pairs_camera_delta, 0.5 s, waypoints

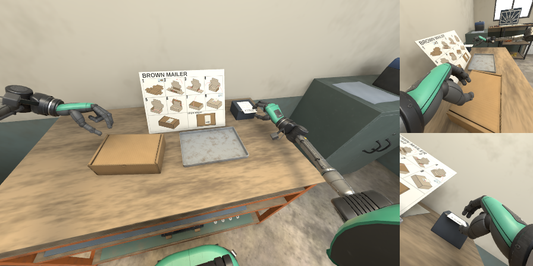R 303 -117 719, -39 -14 91, -22 -94 -24, 26, tips 15 26 125, 23 67 125, 6 68 125, -10 40 66, -21 39 60. L -356 -17 492, 52 77 37, -71 63 -30, 25, tips 15 -27 125, 24 -67 126, 7 -67 125, -10 -41 66, -21 -39 59. Base. Head -12 37. Camera 507, 3 -71 -70

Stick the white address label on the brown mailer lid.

R: position x=-17 y=-12 z=+31 rotation rx=-0.1 ry=+0.1 rz=+0.0 thumb thumb_x=+0 thumb_y=+0 thumb_z=+0 middle middle_x=+0 middle_y=+0 middle_z=+0 ring ring_x=+0 ring_y=+1 ring_z=+0 little little_x=+0 little_y=+0 little_z=+0 | L: position x=+0 y=+0 z=+0 grip=+1 thumb thumb_x=+0 thumb_y=+0 thumb_z=+0 little little_x=+0 little_y=+0 little_z=+0 | base forward=+0 left=+0 turn_left=+0.0
